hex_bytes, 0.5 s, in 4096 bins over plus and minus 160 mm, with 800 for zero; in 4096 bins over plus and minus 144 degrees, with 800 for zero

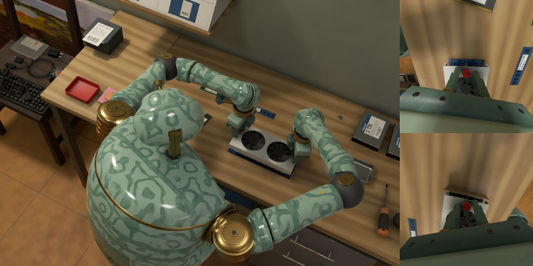R 360 1346 810, 0 100 0, -1 0 -100, 30. L 171 1346 910, -1 100 0, 63 0 78, 29. Base. Camera 1419, 2 83 56, 100 -2 0

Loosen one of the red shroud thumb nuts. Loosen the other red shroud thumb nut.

7FA8038027FE8006FADFB80A7FF8008027FC6FBDAE800800800
